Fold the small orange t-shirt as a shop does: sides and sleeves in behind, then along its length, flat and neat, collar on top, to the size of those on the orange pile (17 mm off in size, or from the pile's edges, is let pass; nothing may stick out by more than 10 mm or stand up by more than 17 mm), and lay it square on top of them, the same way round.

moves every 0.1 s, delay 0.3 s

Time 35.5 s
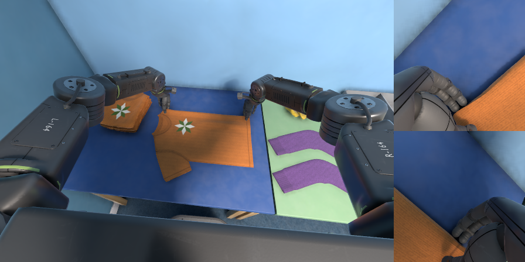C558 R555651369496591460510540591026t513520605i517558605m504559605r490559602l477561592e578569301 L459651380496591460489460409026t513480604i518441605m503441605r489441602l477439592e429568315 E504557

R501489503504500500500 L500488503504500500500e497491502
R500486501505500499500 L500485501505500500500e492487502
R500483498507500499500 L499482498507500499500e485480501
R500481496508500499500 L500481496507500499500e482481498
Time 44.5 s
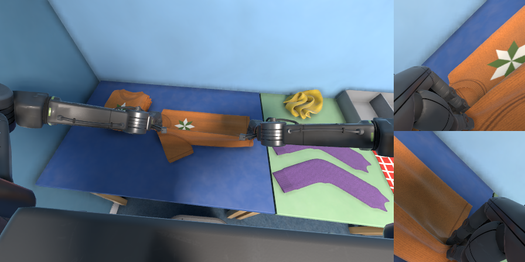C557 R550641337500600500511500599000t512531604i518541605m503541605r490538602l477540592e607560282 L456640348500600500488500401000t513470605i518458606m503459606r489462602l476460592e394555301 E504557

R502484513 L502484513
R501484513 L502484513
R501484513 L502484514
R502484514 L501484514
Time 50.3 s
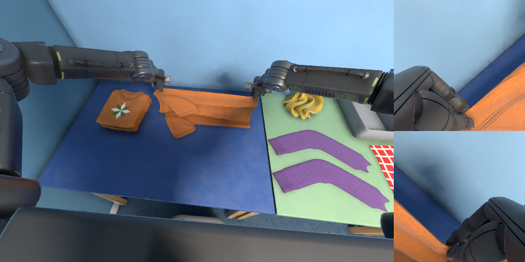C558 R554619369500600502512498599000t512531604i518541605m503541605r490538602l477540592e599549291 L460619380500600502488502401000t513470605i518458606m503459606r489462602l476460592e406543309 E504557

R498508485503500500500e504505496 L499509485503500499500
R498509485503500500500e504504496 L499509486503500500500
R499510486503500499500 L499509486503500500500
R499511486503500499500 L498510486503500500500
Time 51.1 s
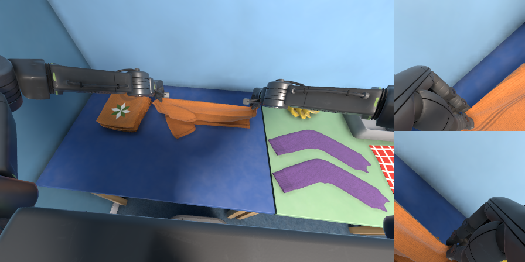C558 R553625360501600508512492599000t512531604i518541605m503541605r490538602l477540592e603552287 L459625372501600508489509401000t513470605i518458606m503459606r489462602l476460592e400548305 E504557

R498511486504500500500 L499511486504500500500e495509496
R498512486504500499500 L499511486504500499500e495508496
R498511486505500499500 L498511486505500499500
R498511485505500499500 L498511485505500499500
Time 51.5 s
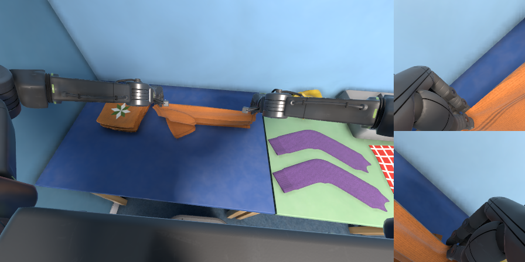C558 R553628356501599513512487599000t512531604i518541605m503541605r490538602l477540592e604556285 L458628368501599513489513401000t513470605i518458606m503459606r489462602l476460592e398552304 E504557

R499511485505500500500 L498511485505500500500
R499511485504500500500e501510496 L499511485504500500500
R499511486504500500500e501507497 L499511486504500500500
R498511486504500500500 L499511486504500499500
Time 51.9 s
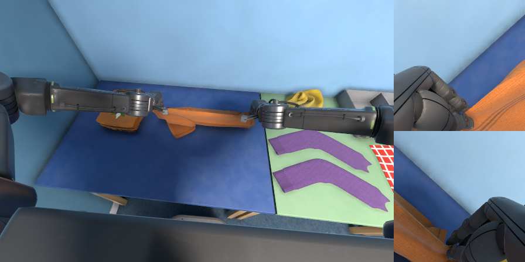C558 R552631353502598517511482598000t512532604i518541605m503541605r490538602l477540592e606559283 L458631364502598518489518402000t513470605i518458606m503459606r489462602l476460592e396554302 E504557

R498511486504500500500 L498511486504500499500
R498511485504500499500 L498511486504500499500
R499511485504500499500 L498511486504500500500
R499510486504500500500 L499510486504500500500
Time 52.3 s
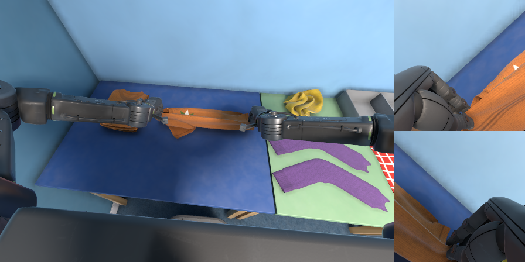C557 R552635349502598522511478597000t512532604i518541605m503541605r490538602l477540592e606562282 L457635360503598522489522403000t513470605i518458606m503459606r489462602l476460592e394558300 E504557

R499510486504500500500 L499510486504500500500
R499510487504500500500 L499510487
R499510486 L499510486503500499500
R498510486503500500500 L499510487503500499500
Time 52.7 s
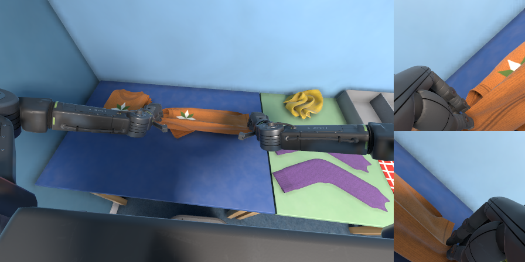C557 R552639345503597526511474596000t512532604i518541605m503541605r490538602l477540592e607565281 L457639356503597526489526404000t513470605i518458606m503459606r489462602l476460592e393562299 E504557

R498510486503500500500 L498510487503500499500
R498509487503500500500 L498509487503500500500
R499509487503500500500 L498509487503500500500
R499509488 L498509487e500506498
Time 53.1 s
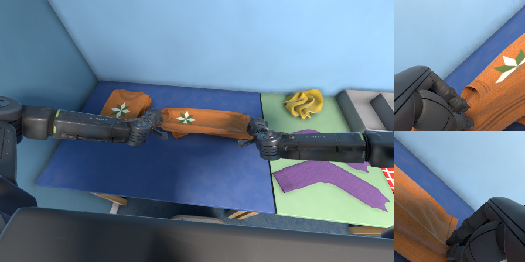C557 R551642341503596529511471595000t512532604i518541605m503541605r490538602l477540592e607568279 L457642353504596529489529405000t513470605i518457606m503459606r489462602l476460592e392565297 E504557

R499509488502500499500 L499509488502500500500
R499509488502500499500 L499508488502500500500
R499509488502500499500 L499509488502500500500
R499508488502500500500e498506499 L499508488502500500500
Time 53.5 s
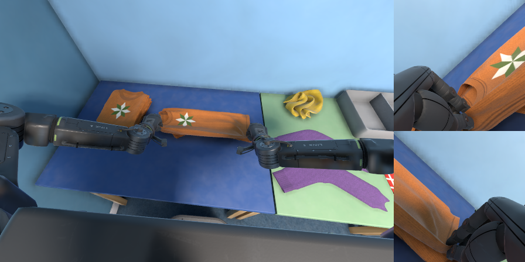C557 R551645338503595532511468594000t512532604i518541605m503541605r490538602l477540592e607571278 L456645349504595532489532406000t513470605i518457606m503459606r489462602l476460592e392567296 E504557

R499508489502500500500 L499508489502500500500
R499507489502500500500 L499507489502500500500
R499507490502500500500 L499507490502500499500
R499507490502500500500 L499506491502500499500
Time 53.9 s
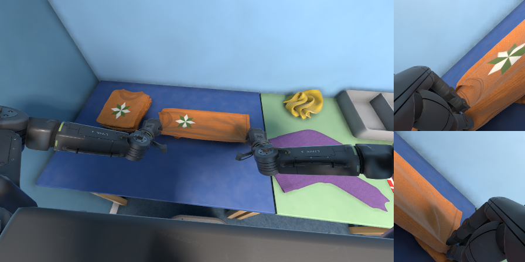C557 R550648334504594533511466594000t512532604i518541605m503541605r490538602l477540592e606573277 L456647346504594534489534406000t513470605i518457606m503459606r489462602l476460592e392570295 E504557

R499507490 L499507491
R499506491502500500500 L499506491502500500500
R500505492 L499506492
R500504494 L499504494
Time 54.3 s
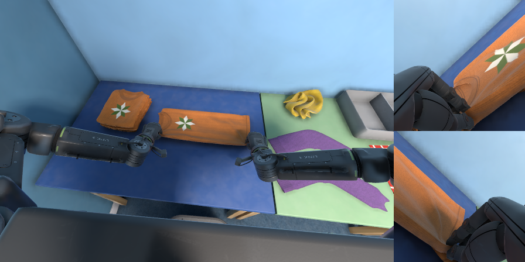C557 R550650331504593535511464593000t512532604i518541605m503541605r490538602l477540592e606575276 L455650343504593535489536407000t513470605i518457606m503459606r489462602l476460592e392572294 E504557

hold
hold
Li496524487
hold
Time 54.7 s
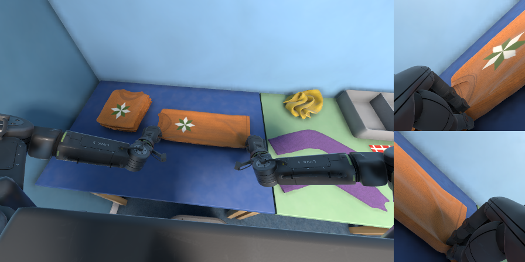C557 R550652329504593537511463592000t512532604i518541605m503541605r490538602l477540592e606577276 L455651341504593537490537408000t513470605i518457606m503459606r489462602l476460592e392573293 E504557

hold
R500499499t507538477 Lt506459475
Rt506534482i497482490m501492496r499503500l499502500 L500499498t504464480i497520490m501509494r500498500l500498500
R500498499t503515493i499499499m501503499r499507500l498507501 Lt502482492i499505497m501498498r500493500l499492501
Rt501494499i500512500m501512500r499515501l499516500 L500498498t500504499i499489501m500490499r500485501l499484500
R500498499t501487501i499516500m501515501r500516501l500516500 Lt499511500i499485500m499487500r499483500l500482500
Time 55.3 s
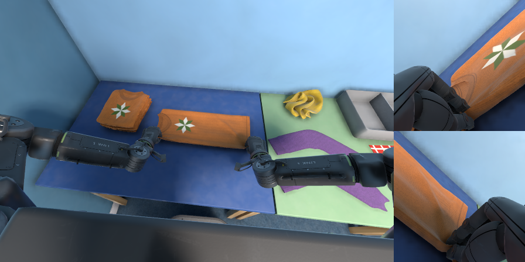C557 R550652329504593537511463592000t512532604i518542605m502541605r490538602l477541592e606577276 L455652341504593537490537408000t513470605i518457606m504458606r489462602l476459592e392573293 E504557

R500498498t501484501i499515499m501515500r501510500 L500498499t499514500i499484499m498485500r500487500l501490499
R500498498t500490501i499509499m501508500r501508499l501506499 L500497499t499510500i500491499m499491500r501492500l501494499
R500497498t500497500i500502500l501504499 Lt500503500i500497500m499496500
Li500501500
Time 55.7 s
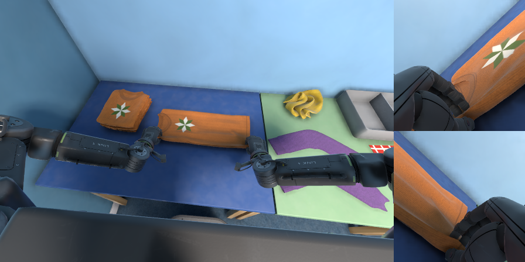C557 R550651329504593537511463592021t513523604i518557605m503556605r489554603l476557592e606577276 L455651341504593537490537408020t513477605i517444606m504445605r489445602l476442592e391573293 E504557

Rm500499500 L500498499
R500497498 L500497498m500501500
R500496497499500500500 L499495497499500500500
R499493495498500500500 L499493495
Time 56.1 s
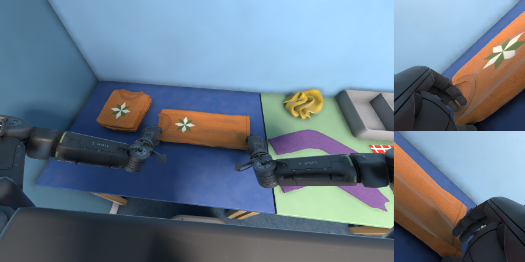C557 R550651329504593537511463592027t513520604i518559605m504559605r490559602l477561592e606576275 L455651341504593537489537408027t513480605i517441605m503441605r490441602l477440592e391573293 E504557

R499492494 L499492494498500500500
R499491493497500500500 L500491493497500500500
R499491493497500500500 L499491493497500500500e497491501
R500490494496500500500 L500490493496500501500
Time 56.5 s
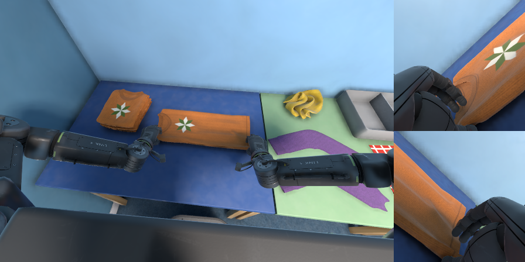C557 R550649328504593535511464593027t513520604i518559605m504559605r490559602l477561591e607575275 L455649340504593536489536407026t513480605i517441605m503442605r490441603l477440592e390572292 E504557

R500487497494500501500 L499487497495500501500
R500484500492500501500 L500484499492500501500
R500481502491500501500 L500481502490500501500
R500479503490500501500 L501479503489500501500
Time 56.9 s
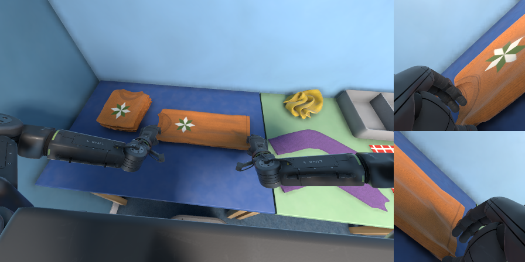C557 R550646326504595532511468594027t513520604i518559605m504558605r490559602l477561591e609573274 L455646338504595532489532406026t513480605i517441605m503442605r490441603l477440592e389569292 E504557

R500479503489500501500 L500479504489500501500
R500480503489500501500 L501479504489500501500
R500485502492500501500 L501485502
R500490501
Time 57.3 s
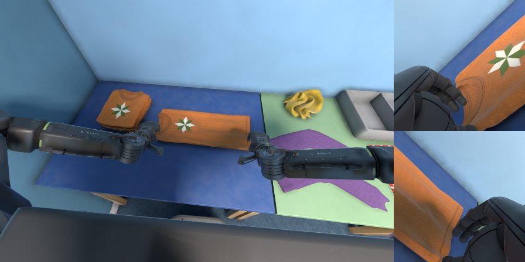C557 R550641327503598522511478597027t513520604i518559605m504558605r490559602l477561591e610568274 L455641339503598522489522403026t513480605i517441605m503442605r490441603l477440592e387563293 E504557

hold
L500498499
hold
hold
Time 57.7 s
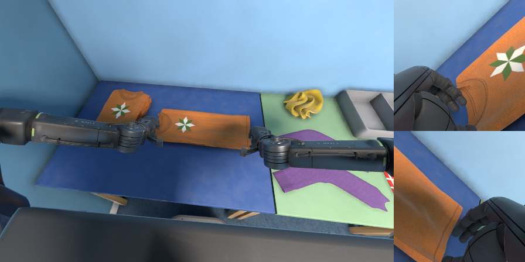C557 R549637327502599515512485598027t513520604i518559605m504558605r490559602l477561591e611565275 L455637339502599515489515402026t513480605i517441605m503442605r490441603l477440592e387560293 E504557

hold
L500498499
R500499499e501502500 Le499501500
Re503505499 Le498504499
Re504509498 Le496507498
Re505511497 Le495510497
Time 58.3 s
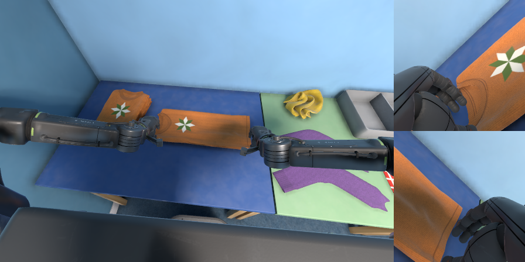C557 R550637327502599515512485598027t513520604i518559605m504558605r490559602l477561591e611565275 L455637339502599515489515402026t513480605i517441605m503442605r490441603l477440592e387560293 E504557

Re504512497 Le495511497
Re504511498 L500500499e496511497
R500500499 Le497508498
hold
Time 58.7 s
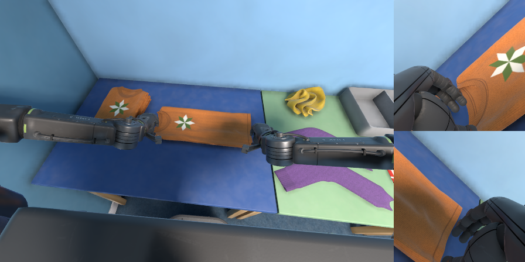C557 R550631327502599515512485598027t513520604i518559605m504558605r490559602l477561591e612562274 L455631339502599515489515402026t513480605i517441605m503442605r490441603l477440592e386556292 E504557

hold
hold
hold
R497499502500497500500t500497500i500503500m500504500r500504500l500503500 L504499499500498500500t500503500i500497500m500497500r500497500l500497500
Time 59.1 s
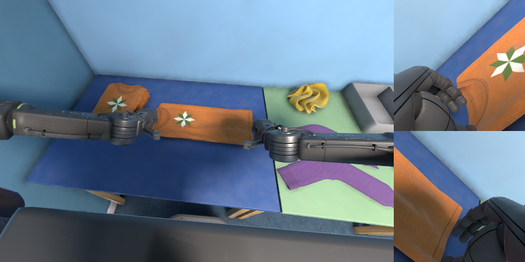C557 R550626327502599515512485598027t513520604i518559605m504558605r490559602l477561591e613559273 L455626339502599515489515402026t513480605i517441605m503442605r490441603l477440592e385554292 E504557

R494499505500493500500t500491500i500509500m500509500r500509500l500509500 L507499499499496500500t500508500i500492500m500491500r500491500l500491500
R491498508499490499500m500509500r500509500 L510498499499493500500t500509500i500491500m500491500l501493500
R490497510499488499500i500506500 L512498499499492500500l501495500
R488497512499487499500 L514497499499491499500l500497500
R487496513499486499500 L515497499499490499500
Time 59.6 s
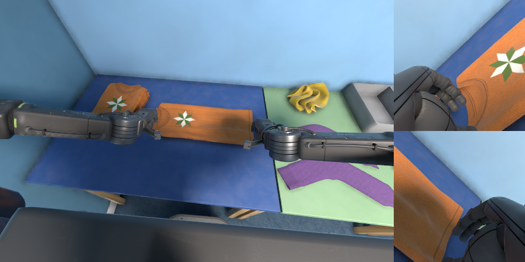C557 R549626328501599515508485599037t513515605i518564606m504564605r490565602l477567592e613559274 L456626339502599515491515401036t513485605i517436605m503436605r490435603l476434592e386554294 E504557

R486497514499485499500 L516497499499489499500
R485496514499484499500 L517497499499488499500
R484496516499483499500 L519497499498487499500e530495525
R484497516499482499500 L520497498498486499500e540477532
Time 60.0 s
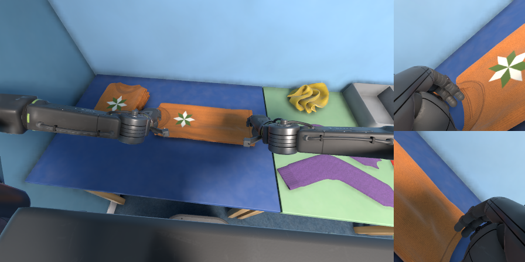C557 R545626332501599513494487599045t513511604i518568606m504568605r490569602l477570592e612557276 L460625339501599514501514401045t513489605i517432605m503432605r490432602l477430592e391555298 E504557

R483497517499481499500 L521497498498486499500
R482497517499480499500e489488516 L520497498498486500500e558454534
R481497518498480499500e486485518 L520497499498485500500e560455529
R480497518498479499500e484483520 L520497500499484500500e561457525
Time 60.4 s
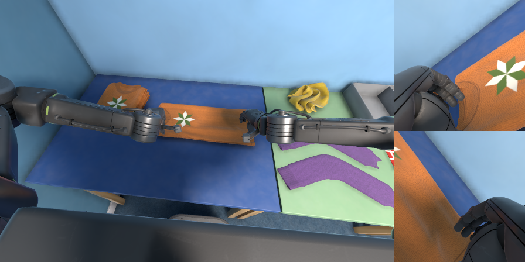C557 R540624337500599512476488596045t513511604i518568606m504568605r490569602l477570592e610555280 L466624339501599512515511402045t513489605i517432605m503432605r490432602l477430592e402551307 E504557

R480499519498479499500e481483521 L520497499499484500500e557469518
R480499520499478499500 L521498499499484500500e553477513
R480499520499478499500 L522499498498484500500e550483510
R480500520498478499500e472479525 L523500499498484499500e547487507
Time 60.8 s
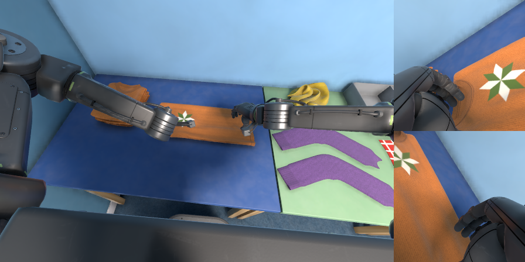C557 R534624343499600510456491589045t513511604i518568606m504568605r490569602l477570592e605550285 L472624338500600510530510405045t513489605i517432605m503432605r490432602l477430592e419539315 E504557

R479500520498478499500e468478526 L523501499498484499500e545491505
R479502520498478499500e463479526 L523502499498484499500e541495504
R479502520499479499500e461484525 L523503498498484499500e538498503
R479502522500479499500e469500521 L523504498498484499500e538499501
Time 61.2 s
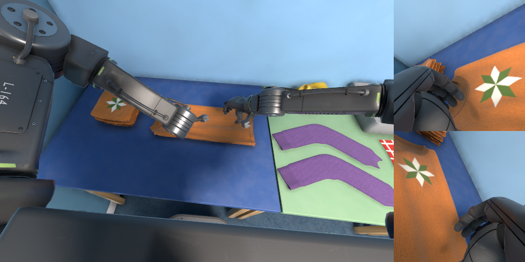C558 R528624349498600507436494577045t513511604i518568606m504568605r490569602l477570592e597544292 L479624338498600508546508411045t513489605i517432605m503432605r490432602l477430592e434534317 E504557

R479503522500479499500e479522515 L522505498498484499500e536502500
R479504520500479499500 L522506499498484499500e535502499
R479506518499479499500 L522506499498484499500e531507499
R480506517499479500500 L521507498498485499500e531507498
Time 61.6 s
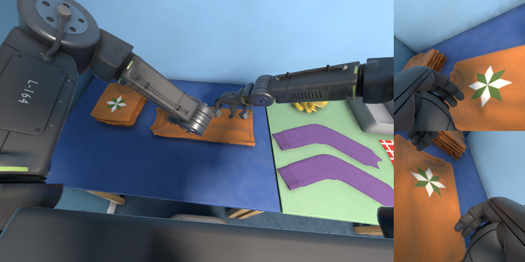C558 R522625355498600505420496561045t513511604i518568606m504568605r490569602l477570592e587542299 L486625338498600505560505420045t513489605i517432605m503432605r490432602l477430592e446533318 E504557

R480507517499479500500 L520507498499485499500e530507497
R481507516499480500500 L519508498499486499500e527509497
R482508516499481499500 L519508499499486499500e527509496
R482508515499482499500 L518508499499487499500e524510496
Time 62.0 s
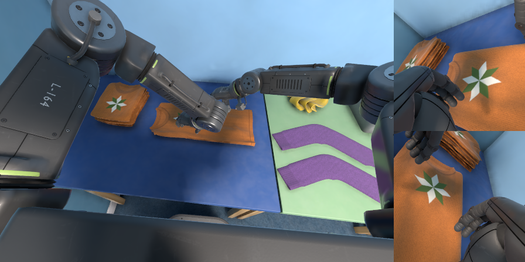C558 R516627362499600503409498542045t513511604i518568606m504568605r490569602l477570592e582554302 L492627337498600503573503432045t513489605i517432605m503432605r490432602l477430592e455535317 E504557

R483509514499483499500 L517508499499488499500e522511496
R484508513499484499500 L516508499499489499500e520511496
R487508510499487499500 L513508498499491499500e517509496
R490508507500491499500 L509508498499493499500
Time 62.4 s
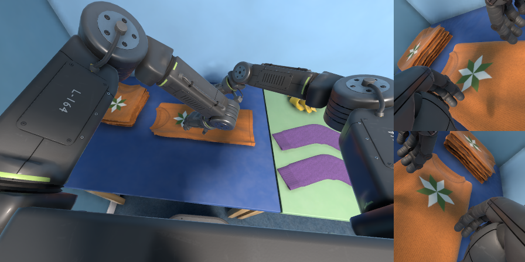C558 R511630367499600501403499523045t513511604i518568606m504568605r490569602l477570592e571562305 L498630337499600502582502443045t513489605i517432605m503432605r490432602l477430592e463538316 E504557

R494507503500495500500 L505507499
R497507500 L502507499
hold
hold
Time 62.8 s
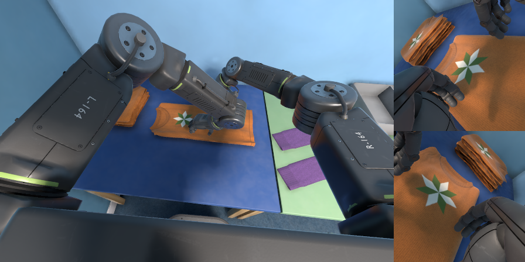C558 R507633370500600500400500509045t513511604i518568606m504568605r490569602l477570592e559567307 L502633337499600500587501451045t513489605i517432605m503432605r490432602l477430592e468541314 E504557

hold
hold
R500503499 L500503499
R500506499 L500507500
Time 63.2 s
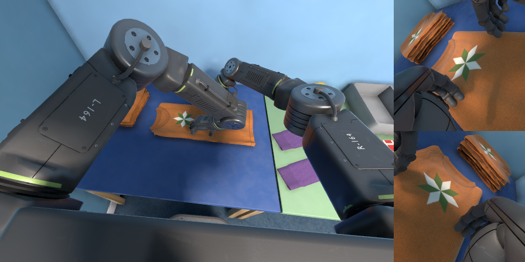C558 R507634371500600500400500508045t513511604i518568606m504568605r490569602l477570592e558568307 L503634337500600500588500452045t513489605i517432605m503432605r490432602l477430592e468542314 E504557

R499510498 L500510500
R499511498 L499511500
R499511498 L499512500e499514501
R500510498 L499511500e499514501
R500509498 L500509500e499513501
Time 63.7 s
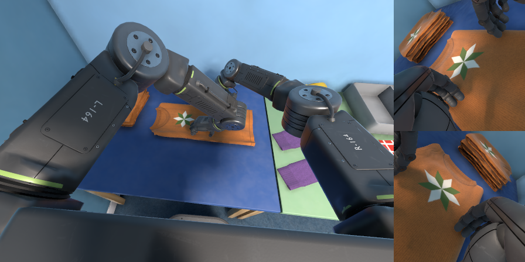C558 R507637371500600500400500508045t513511604i518568606m504568605r490569602l477570592e556569307 L503636337500600500588500452045t513489605i517432605m503432605r490432602l477430592e468544314 E504557

R500507498 L500507500
R499504498 L500505499
R499503498 L499505499
R500503498 L499504499
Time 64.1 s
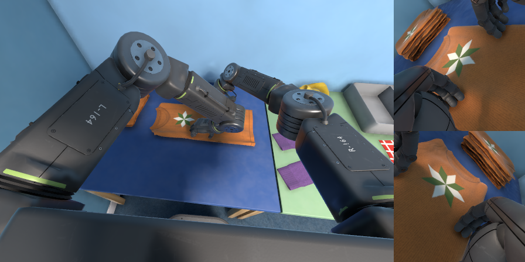C558 R507640371500600500400500508045t513511604i518568606m504568605r490569602l477570592e554571306 L503640337500600500588500452045t513489605i517432605m503432605r490432602l477430592e468547315 E504557

R500503498 L499504499
hold
hold
Lr500499500
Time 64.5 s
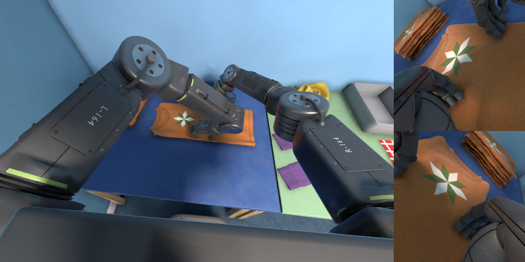C558 R507641371500600500400500508045t513511604i518568605m504568605r490569602l477570592e553572306 L503641338500600500588500452045t513490605i517432605m503432605r490432602l477430592e468548315 E504557

hold
Rm499500501 Lm500499500
hold
Rt500503500i500497500m500498500r500497500l500496500 Lt500497499i500503500m500502500r500503500l500503500
R500501498t500505500i500495500m500495500r500495500l500494500 L500502499t500495500i500505500m500505500r500505500l500505500
R500502498i500495500m500495500l500494500 Lr500505500l500505500
Rt500505500i500495500m500495500r500495500l500494500 L500502499t500495500i500505500m500505500r500505500l500505500
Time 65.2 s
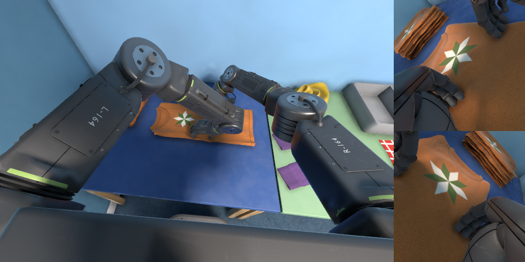C557 R507641371500600500400500508045t512511604i518568605m503568605r490569602l477570592e552572306 L503641338500600500588500452045t512490605i517432605m503432605r490432602l477430592e468549315 E504557

Ri500494500m500495500r500495500l500494500 Li500505500m500505500r500506500l500505500
Rt500505500i500494500m500495500l500495500 Lt500495500i500505500r500506500l500505500
Ri500494500m500495500r500496500l500495500 Li500505500m500505500r500506500l500505500
Rt500505500i500494500m500495500r500496500l500495500 Lt501495500i500505500m500505500r500506500l500505500
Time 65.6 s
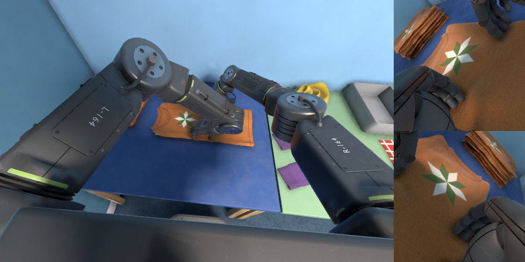C557 R507642371500600500400500508037t512514605i517563606m503563605r490563602l477562592e552573306 L503641338500600500588500452037t512486605i517436605m503437605r490437603l477436592e469549315 E504557

Rt500505500i500493500m500495500r500496500l500495500 Lt501494500i500506500r500506500l500505500
Rt500506500i500493500m500495500r500496500l500495500 Li500506500m500505500r500506500l500505500
Rt500506500i500493500m500495500r500496500l500495500 Lt500494500i500506500m500505500r500506500l500505500
Rt500507500i500492499m500495500r500496500l500495500 Lt500493499i500507499m500505500r500506499l500505500
